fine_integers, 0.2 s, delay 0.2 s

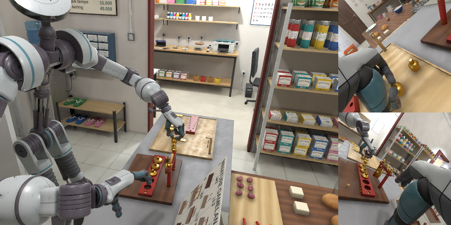R 620 -355 994, 22 43 -87, 37 79 49, 119, tips 21 -14 152, 30 130 154, 6 130 154. L 621 248 891, 5 -2 -100, -96 26 -5, 0, tips 24 -42 133, 27 -71 135, 9 -54 91. Base. Camera 909 -969 1620, -24 88 -41, 96 28 4
61991,-35512,99372,6471,28582,7370,11900,2132,-1364,15189,2993,12963,15359,576,13030,15450,62115,24822,89132,-18936,24701,-692,16,2387,-4229,13268,2709,-7130,13469,875,-5439,9124,0,0,0

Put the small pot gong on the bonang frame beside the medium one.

61996,-35497,99395,6470,28581,7370,11900,2124,-1353,15192,2996,12954,15362,572,13023,15453,62074,24848,89563,-18926,24699,-694,0,2591,-5188,12813,2904,-6394,13024,876,-5440,8542,2,14,2
